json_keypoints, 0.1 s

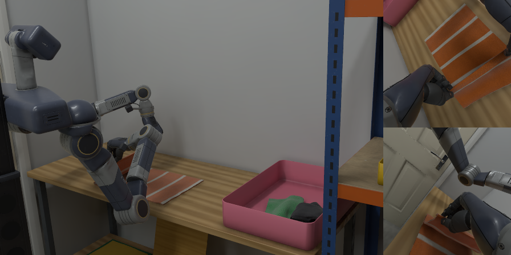R 363 86 910, -9 47 -88, -18 86 47, 0, tips 16 37 125, 22 51 126, 3 50 126, -13 47 122, -28 49 109. L 561 122 910, -10 47 -88, -17 86 48, 0, tips 15 -36 125, 21 -51 126, 3 -51 126, -13 -47 122, -28 -49 109. Base. Camera -562 -1389 1522, 65 71 -28, 72 -69 -5
{"right": {"points": [374.3, 29.7, 1015.8, 365.2, 77.0, 905.4, 361.6, 94.2, 914.9], "thumb": [15.6, 37.1, 124.6], "index": [21.5, 51.4, 126.0], "middle": [3.0, 50.3, 125.6], "ring": [-12.6, 47.0, 122.0], "little": [-28.0, 49.4, 109.2]}, "left": {"points": [573.1, 66.3, 1015.7, 559.7, 131.0, 915.0, 563.2, 113.5, 905.4], "thumb": [15.4, -35.8, 125.0], "index": [20.7, -51.2, 125.7], "middle": [2.9, -50.8, 125.8], "ring": [-12.5, -46.8, 121.9], "little": [-28.0, -48.6, 109.2]}, "base": [0.0, 0.0, 0.000]}

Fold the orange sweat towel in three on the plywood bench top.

{"right": {"points": [383.0, -8.2, 972.6, 371.9, 46.5, 865.9, 368.5, 63.1, 876.6], "thumb": [20.1, 75.4, 104.6], "index": [18.5, 28.1, 114.7], "middle": [5.0, 39.8, 119.1], "ring": [-12.6, 47.6, 121.9], "little": [-27.9, 49.4, 109.2]}, "left": {"points": [582.4, 29.3, 973.5, 567.9, 100.4, 877.4, 571.3, 83.8, 866.7], "thumb": [20.5, -74.7, 104.4], "index": [19.1, -30.0, 115.0], "middle": [4.9, -38.4, 119.0], "ring": [-12.5, -46.7, 121.9], "little": [-28.0, -48.5, 109.2]}, "base": [-0.2, 0.0, 0.000]}
